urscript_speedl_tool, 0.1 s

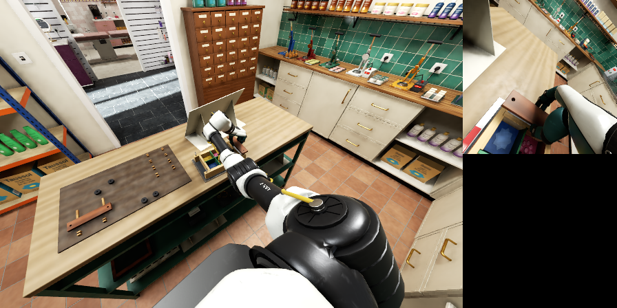R 32 593 660, 1 100 0, 85 0 52, 35, tips 15 23 124, 24 72 125, 6 73 125, -10 43 56, -22 42 51. Base. Head -40 46. Camera 693, 0 72 69, 100 0 0

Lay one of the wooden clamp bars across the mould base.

speedl(in_tool([-0.006, -0.004, 0.007, 0.00, 0.00, 0.00]), a=5)
rq_move(202)
set_thumb([0.000, 0.000, 0.000])
set_index([0.000, 0.000, 0.000])
set_middle([0.000, 0.000, 0.000])
set_ring([0.000, 0.000, 0.000])
set_little([0.000, 0.000, 0.000])
set_base([0.000, 0.000, 0.00])
set_head([0.00, 0.00])
